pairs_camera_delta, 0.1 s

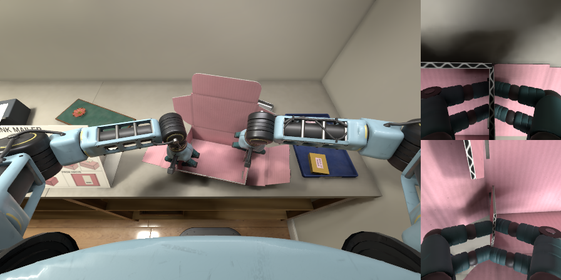R 143 21 632, 9 22 97, -96 -23 14, 0, tips 19 -3 105, 19 9 112, -19 4 102, -19 -5 106. L -101 83 648, 0 51 86, -98 -19 12, 0, tips 19 6 104, 19 -6 104, -19 -6 108, -19 7 108. Base. Head 0 58. Camera 606, 0 -53 -85

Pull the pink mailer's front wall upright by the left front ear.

R: position x=+1 y=+5 z=+6 rotation rx=-1.1 ry=+0.0 rz=-0.1 thumb thumb_x=+0 thumb_y=+7 thumb_z=-5 index index_x=+0 index_y=-19 index_z=-20 middle middle_x=+0 middle_y=-11 middle_z=-5 ring ring_x=+0 ring_y=+13 ring_z=-10 | L: position x=+1 y=+4 z=+18 rotation rx=-1.1 ry=-0.2 rz=+0.1 thumb thumb_x=+0 thumb_y=-6 thumb_z=+0 index index_x=+0 index_y=+10 index_z=-4 middle middle_x=+0 middle_y=+10 middle_z=-8 ring ring_x=+0 ring_y=-11 ring_z=-9 | base forward=+0 left=+0 turn_left=+0.0
